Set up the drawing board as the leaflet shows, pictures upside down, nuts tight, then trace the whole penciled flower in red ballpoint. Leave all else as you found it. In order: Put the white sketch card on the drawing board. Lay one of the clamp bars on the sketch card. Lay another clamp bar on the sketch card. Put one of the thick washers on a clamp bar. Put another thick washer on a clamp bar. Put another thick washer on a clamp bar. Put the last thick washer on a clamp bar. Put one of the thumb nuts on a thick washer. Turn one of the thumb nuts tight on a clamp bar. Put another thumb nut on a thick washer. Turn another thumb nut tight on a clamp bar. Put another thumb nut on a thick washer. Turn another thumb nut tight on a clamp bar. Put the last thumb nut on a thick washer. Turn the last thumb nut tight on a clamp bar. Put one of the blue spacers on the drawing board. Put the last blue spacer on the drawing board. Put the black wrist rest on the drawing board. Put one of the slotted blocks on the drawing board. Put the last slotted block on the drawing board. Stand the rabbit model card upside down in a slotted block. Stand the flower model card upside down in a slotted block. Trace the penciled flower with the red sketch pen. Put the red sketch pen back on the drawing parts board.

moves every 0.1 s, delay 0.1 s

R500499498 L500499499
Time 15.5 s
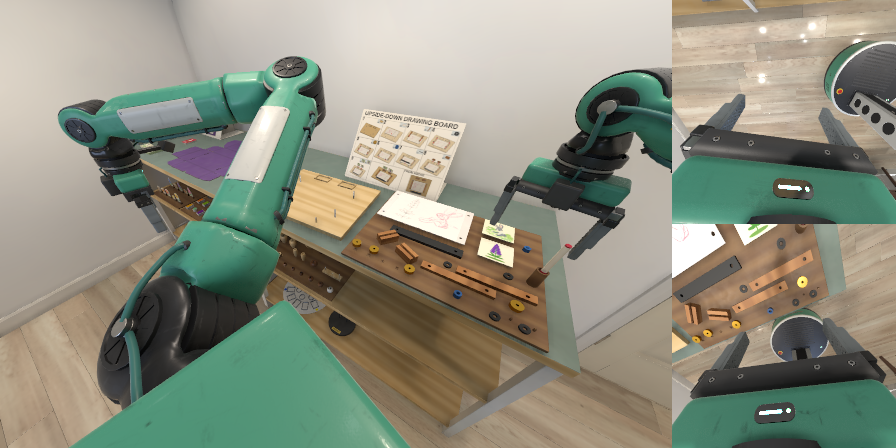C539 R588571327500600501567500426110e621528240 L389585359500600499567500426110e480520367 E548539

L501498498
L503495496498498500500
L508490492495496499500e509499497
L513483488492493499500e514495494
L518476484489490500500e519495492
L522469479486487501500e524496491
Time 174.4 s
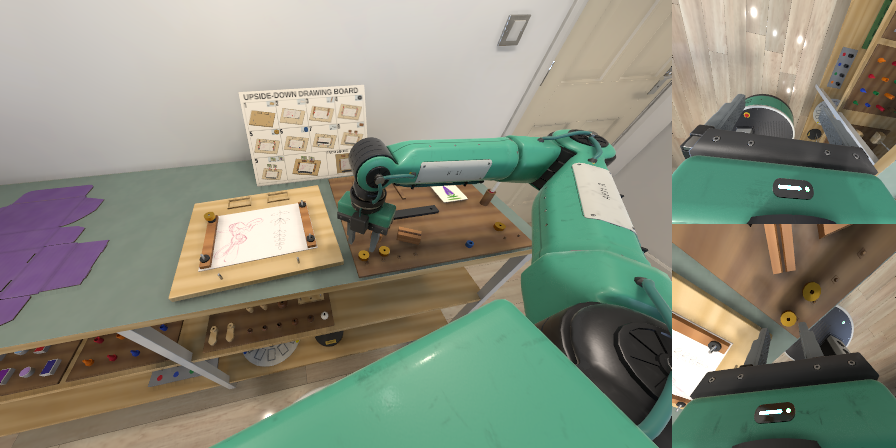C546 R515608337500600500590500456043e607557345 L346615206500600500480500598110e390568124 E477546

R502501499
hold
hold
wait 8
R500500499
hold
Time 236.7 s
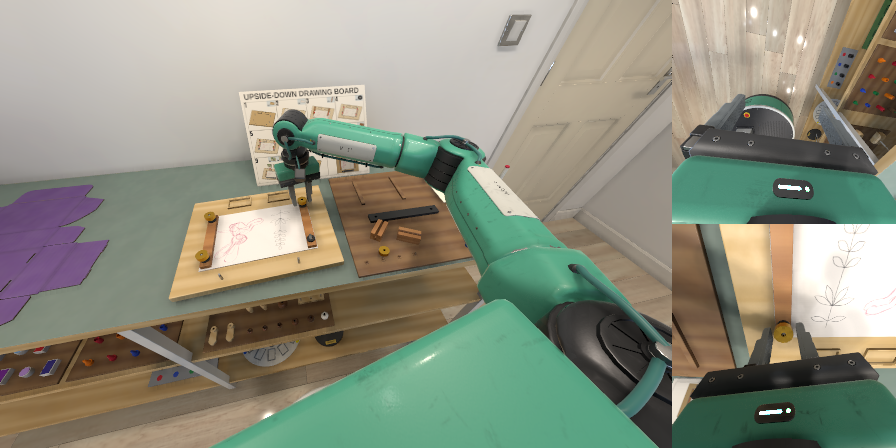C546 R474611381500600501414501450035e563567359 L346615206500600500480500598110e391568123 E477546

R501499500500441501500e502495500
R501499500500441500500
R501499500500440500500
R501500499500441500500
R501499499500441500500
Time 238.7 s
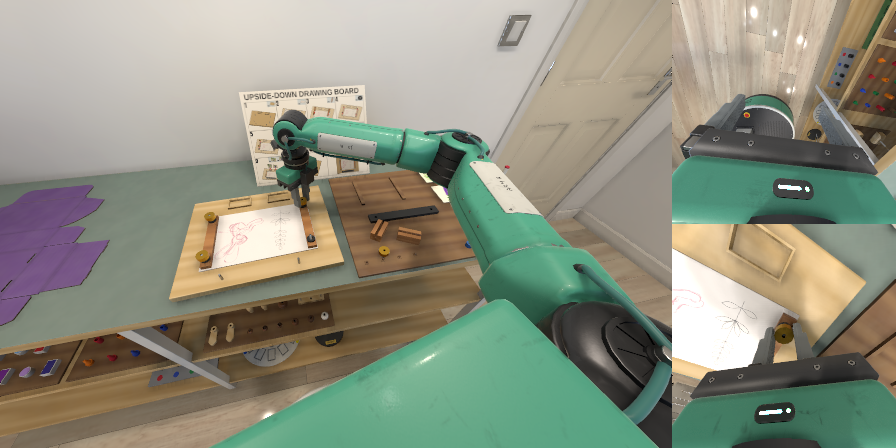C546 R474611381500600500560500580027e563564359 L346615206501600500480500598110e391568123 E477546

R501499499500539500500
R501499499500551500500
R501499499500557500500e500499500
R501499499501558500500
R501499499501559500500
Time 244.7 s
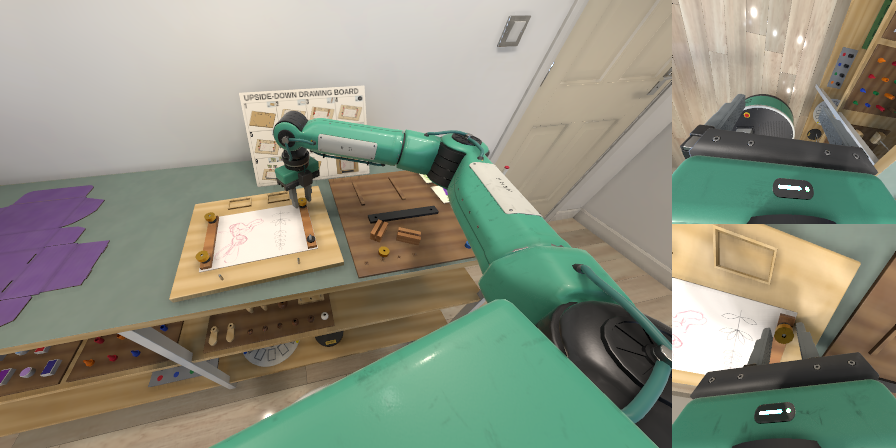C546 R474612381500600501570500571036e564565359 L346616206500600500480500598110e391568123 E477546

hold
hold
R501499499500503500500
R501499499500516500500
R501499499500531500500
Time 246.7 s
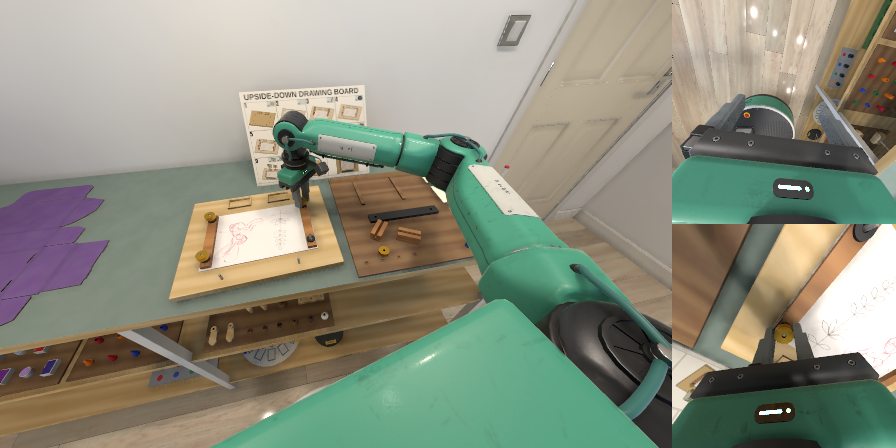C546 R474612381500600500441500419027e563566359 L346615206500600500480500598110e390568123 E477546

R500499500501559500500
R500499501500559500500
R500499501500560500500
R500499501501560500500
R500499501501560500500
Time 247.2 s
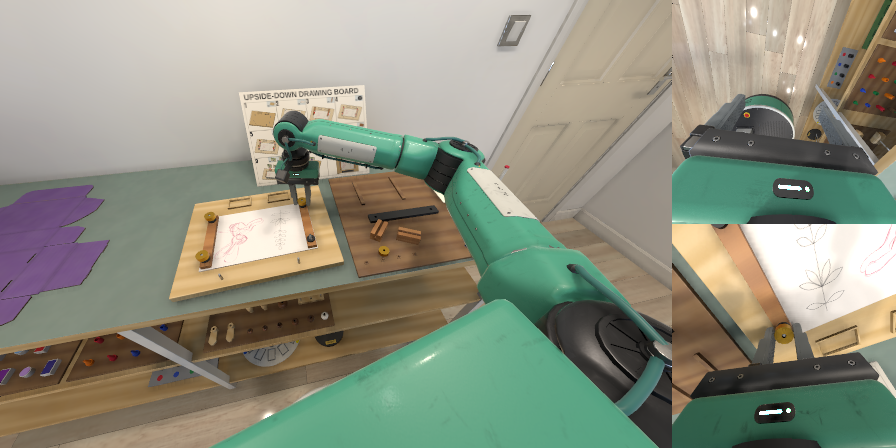C546 R474612381500600500401500515027e563568359 L346615206500600500480500598110e390568124 E477546

R501499501500559500500e500500500
R501499501500557500500
R501499500500551500500
R501499500500541500500
R501499500500523500500
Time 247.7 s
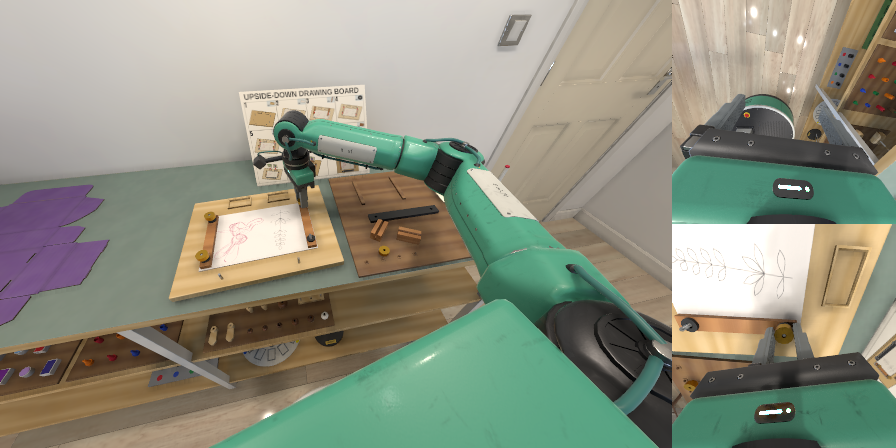C546 R474612381499600500453499588027e563569359 L346615206501600500480500598110e390568123 E477546

R501499500500508500500
hold
hold
R501499500500500500510
R501499500500500500509
hold
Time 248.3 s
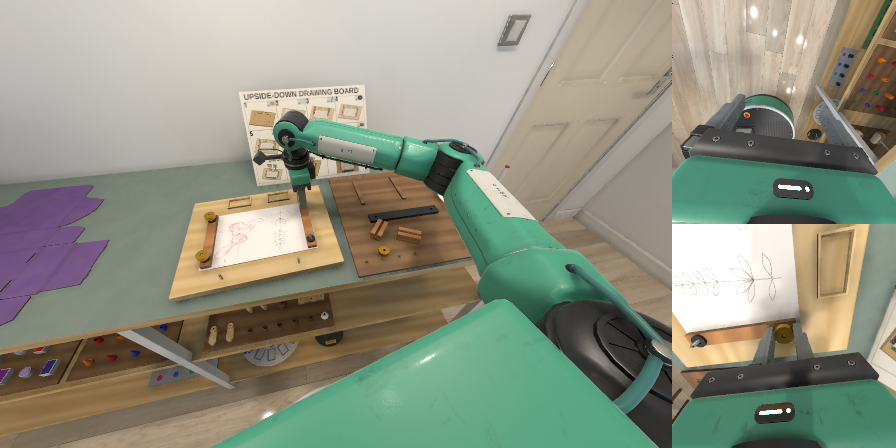C546 R474612381499600500472499596028e563569359 L346615206500600500480500598110e391568123 E477546

hold
R501499499500497500500
R501499499500484500500
R501500500500469500500
R501500500500455500500
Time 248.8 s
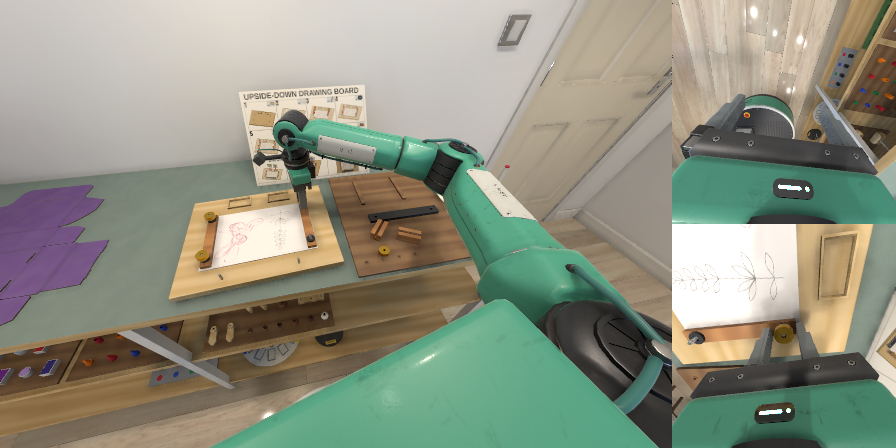C546 R474612381500600500463500593036e563569359 L346615206500600500480500598110e391568123 E477546

R501499500500446500500
R501498499500442500500
R501499499500441501500
R501499499500441501500
R502499500500441500500
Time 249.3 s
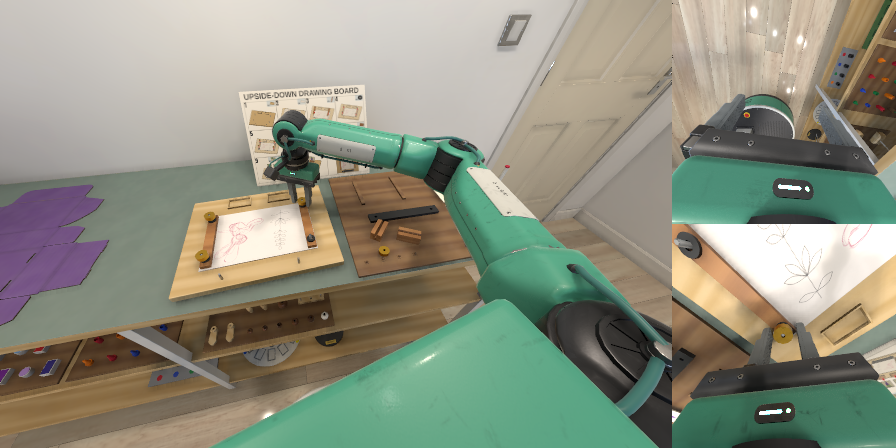C546 R473612381500600500403500523036e563568359 L346615206501600500480500598110e391568123 E477546

R502499500501441500500
R501500500500440500500
R501499499500440500500
R501499499500441501500
R501499500500441501500
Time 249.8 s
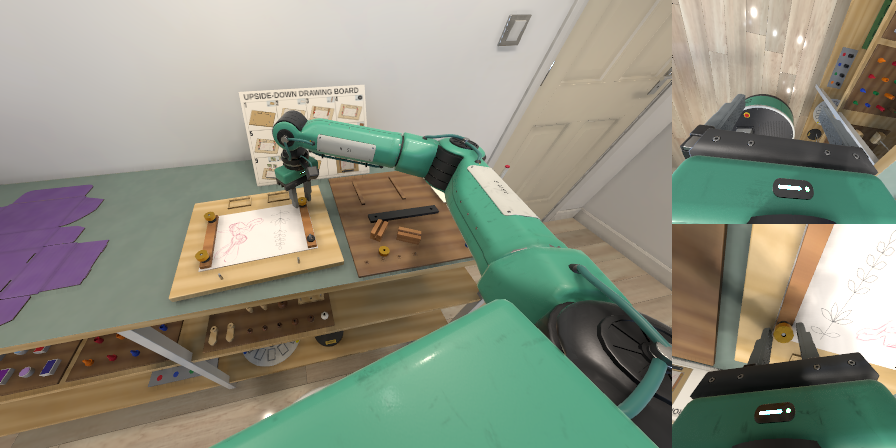C546 R474612381500600501435501424036e563567359 L346615206500600500480500598110e391568123 E477546

R501499500500441500500
R501499499500441500500
R501499499500441500500
R502499500500441500500
R501499500500441500500e501494500
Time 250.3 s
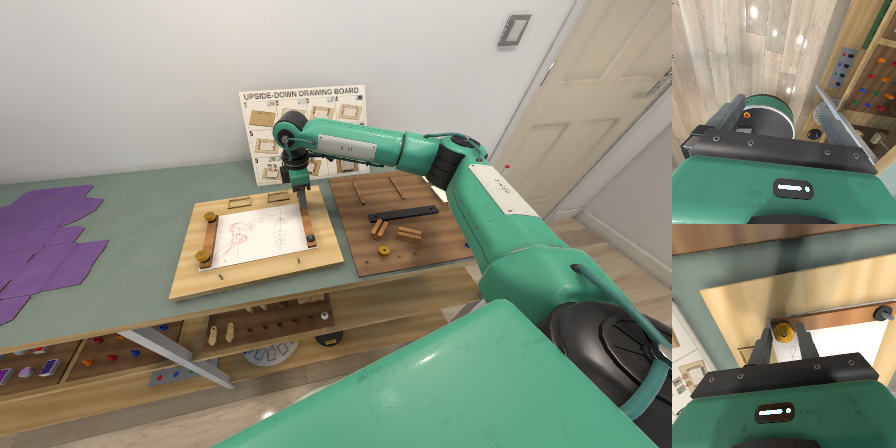C546 R474612381500600501537501407036e563566359 L346615206501600500480500598110e391568123 E477546

R501499500500441500500
R501499499500441500500
R501500499499441500500
R501499500499441500500
R501499500500440500500
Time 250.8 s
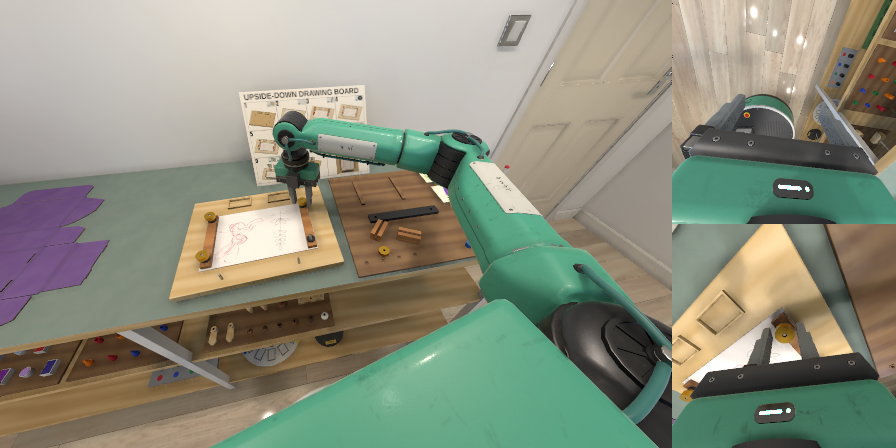C546 R474612381500600501599500489036e563564359 L346615206500600500480500598110e391568123 E477546

R502499499500442500500
R502499499500450500500
R501499500500460500464
R501500500500476500500
hold
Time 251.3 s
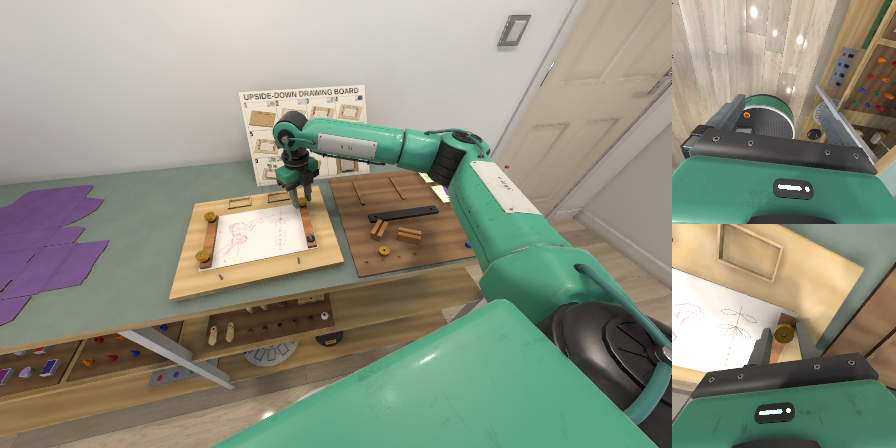C546 R474612381500600500566500575030e563564359 L346615206500600500480500598110e391568123 E477546

hold
R501499500500503501500
R501499500500516501500
R501499500500531500500
R501499500500545500500
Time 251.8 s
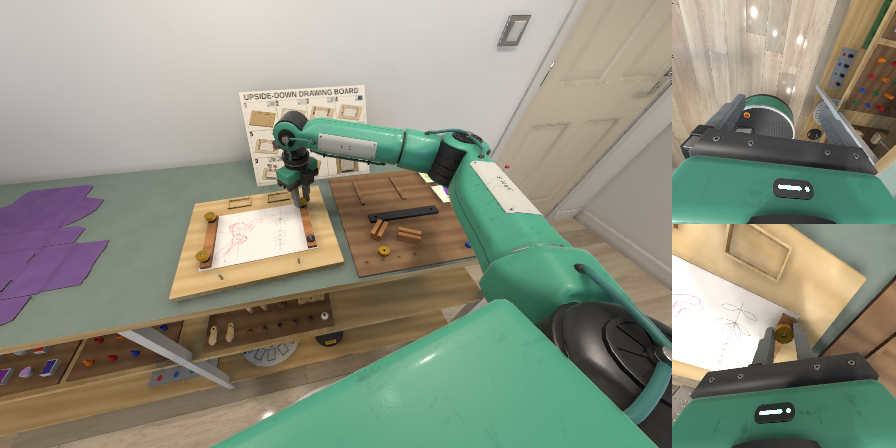C546 R474612381500600500567500574027e564564359 L346615206500600500480500598110e391568123 E477546

R501499499500555500500
R501499499500558500500
R501499499500559500500
R501499499500559500500
R500499499500559500500
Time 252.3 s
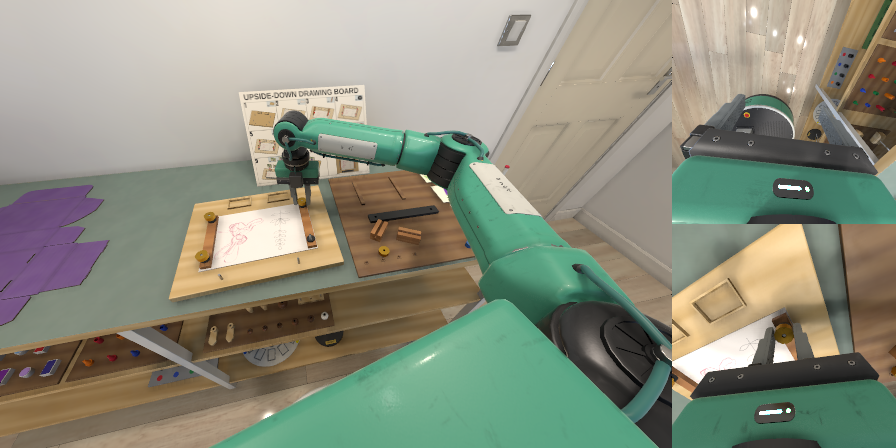C546 R474612381500600500599500487027e564565359 L346615206500600500480500598110e390568123 E477546

R500499499500559500500e499500500
R500499499500560500500
R500499500500560500500
R500499500500559500500
R500499500500559500500
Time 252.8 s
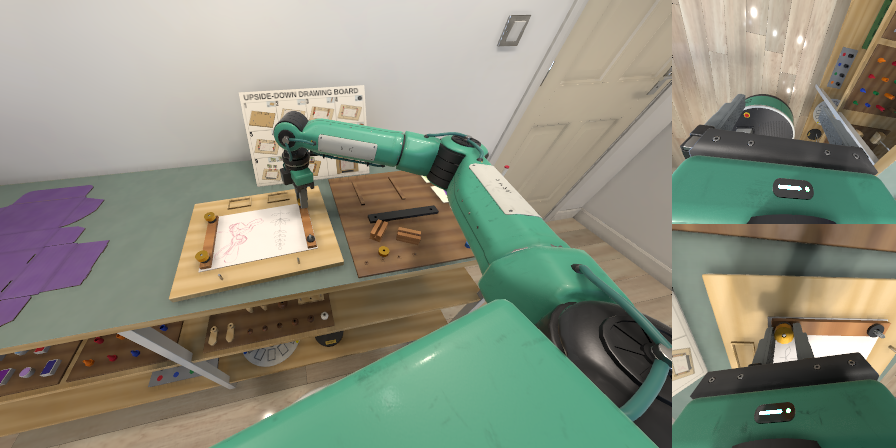C546 R474612381500600500534500406027e563566359 L346615206500600500480500598110e390568123 E477546

R500499500500559500500
R500499500501559500500
R500499500501559500500
R500499500500559500500
R500499500500560500500e500498500
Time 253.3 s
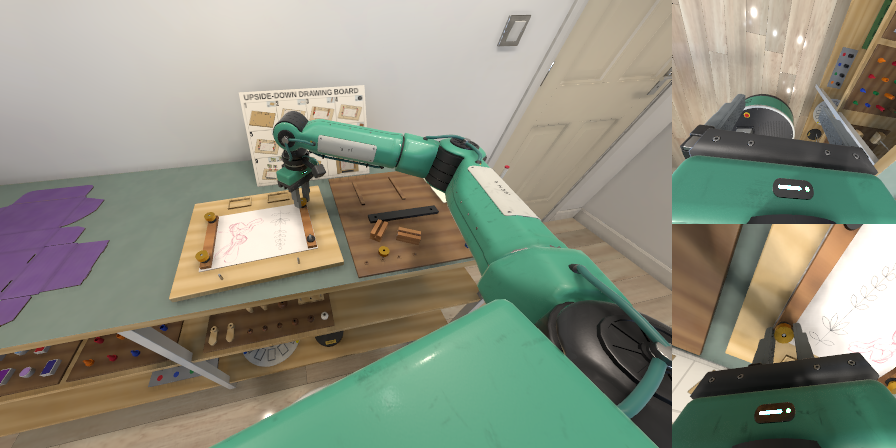C546 R474612381500600500433500426027e563567359 L346615206500600500480500598110e390568123 E477546

R500499500501560500500
R500499500501559500500
R501499500500559500500
R500499500500557500500
R501499499500495500500
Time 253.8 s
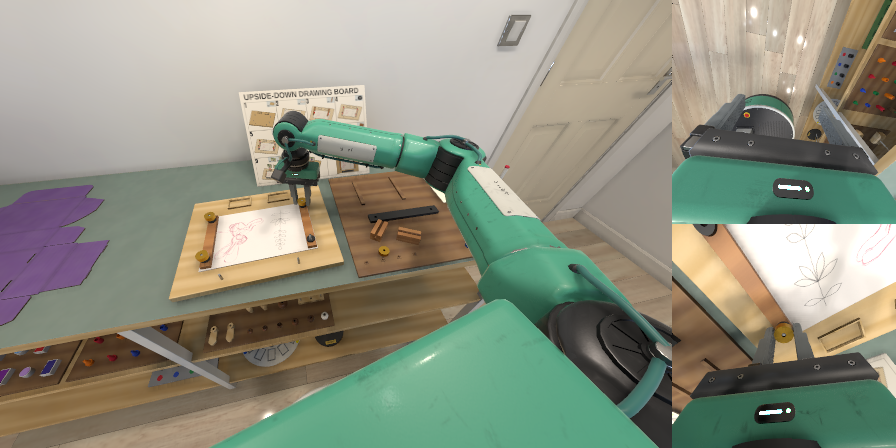C546 R474612381500600501401500514027e563567359 L346615206500600500480500598110e390568123 E477546

hold
hold
hold
R501499500
R501499500500500500512
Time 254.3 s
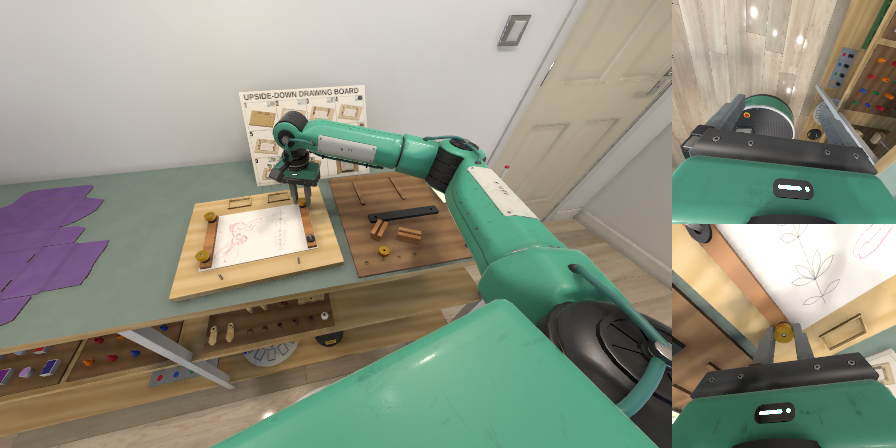C546 R474612381500600501402500520027e563568359 L346615206500600500480500598110e390568123 E477546

hold
hold
hold
hold
R501491499
R502482499500499500505
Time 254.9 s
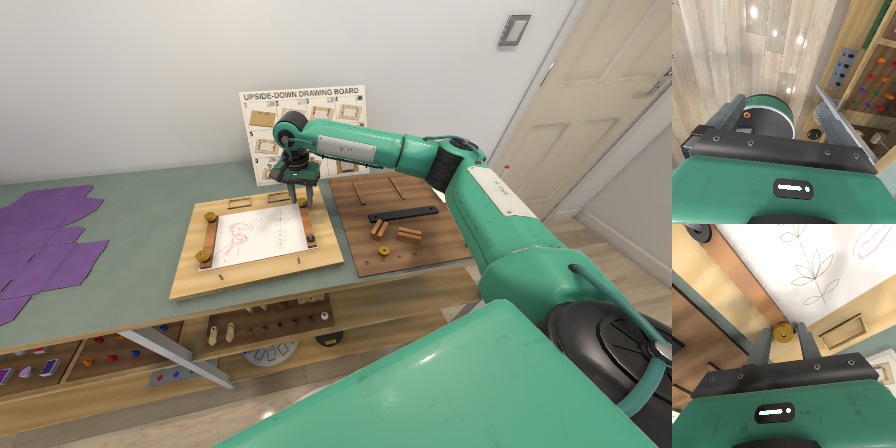C546 R474612381500600500402500520039e563567359 L346615206500600500480500598110e391568123 E477546

R507477495500493500500
R514477491500484500500
R520482486500476501500
R524491483500471501500
R526497482500469500500
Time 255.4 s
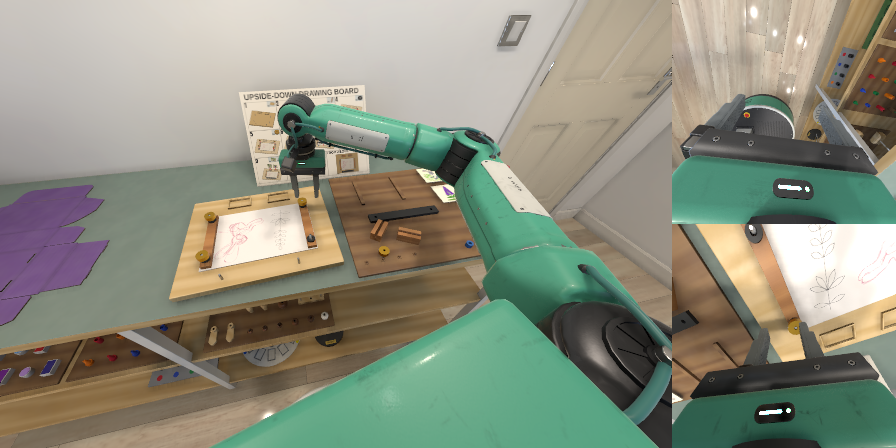C546 R480602377500600501400500494044e568563359 L346615206501600500480500598110e391568123 E477546

R526500482499468500500
R526501481499468500500
R527502481500468500500
R527502481500468500500
R526502481500468500500
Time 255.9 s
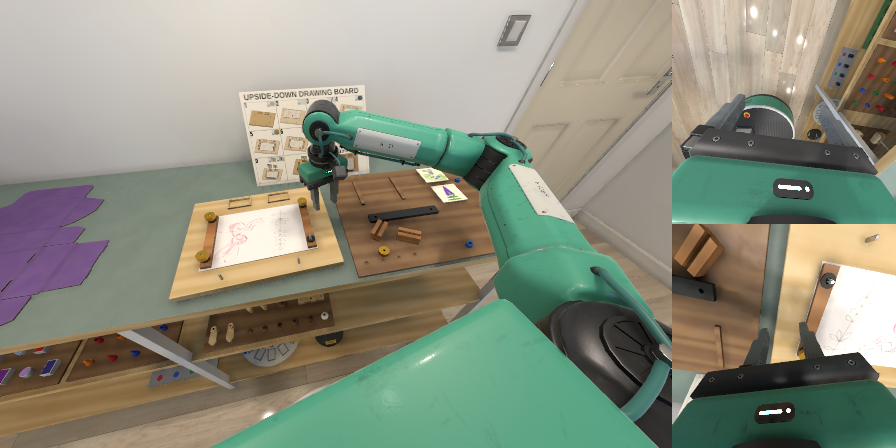C546 R493602367499600501421500439044e582564356 L346615206501600500480500598110e390568123 E477546

R526501481499468500500
R526501482499468499500
R526502482500469499500e524498490
R526502481500469500500
R526502481499468500500
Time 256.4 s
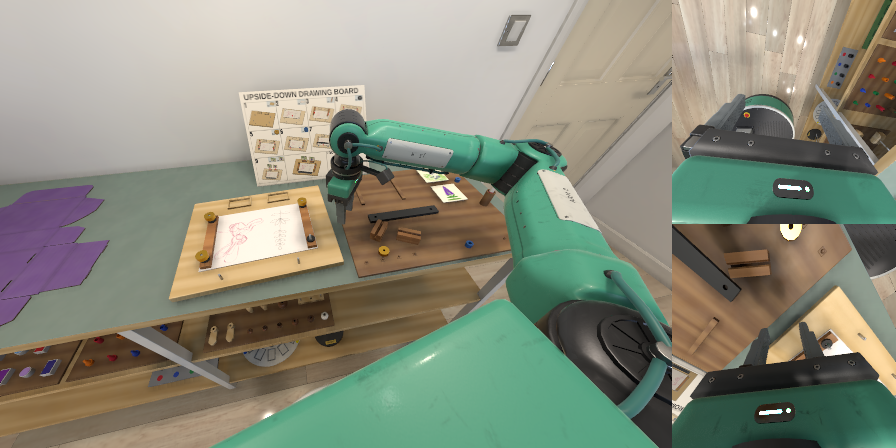C546 R506604357500600501468501405044e596565351 L346615206501600500480500598110e390568123 E477546

R526502481499468500500
R526502482500468500500
R526502481500468500500
R525503481499469500500
R525504482499469500500
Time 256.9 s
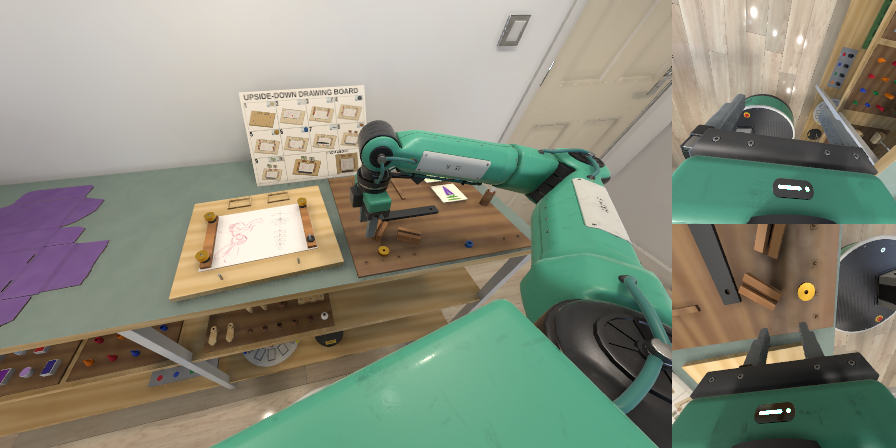C546 R520605348500600501526501404044e609565343 L346615206500600500480500598110e390568124 E477546

R523505484500471500500
R521506485500475500500
R515508489500482500500e516498487
R510509493500488500500
R505506496500493500500
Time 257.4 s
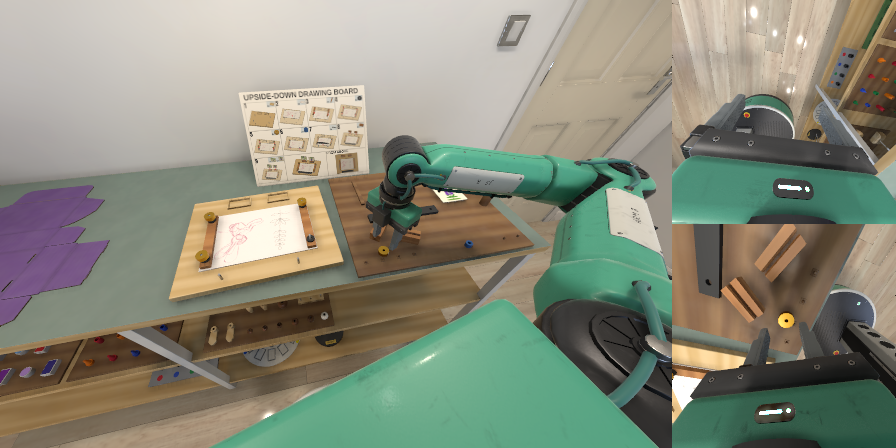C546 R529609341499600501565501424044e621565335 L346615206500600500480500598110e390568124 E477546

hold
R501500499
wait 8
R500500500
hold
hold
hold
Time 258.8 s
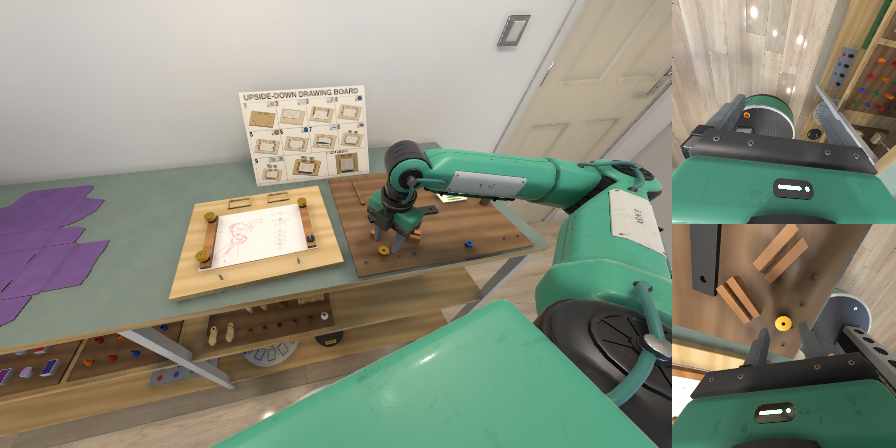C546 R530610340500600501568501427044e622566333 L346615206500600500480500598110e390568124 E477546

R500506500
R499512500
R499516500
R500517499
R501514499
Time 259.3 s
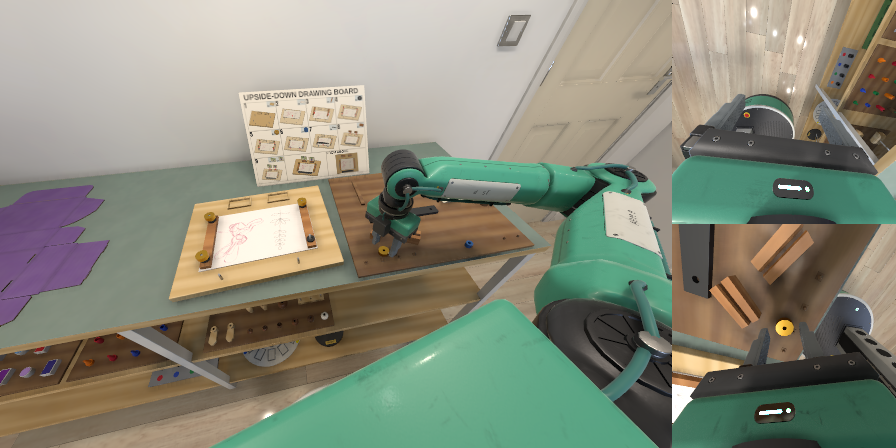C546 R530616340500600501568501427044e622567333 L346615206500600500480500598110e390568124 E477546

R501509499
hold
R500501500500500500460
R500500500500500500460
R501500499500500500462
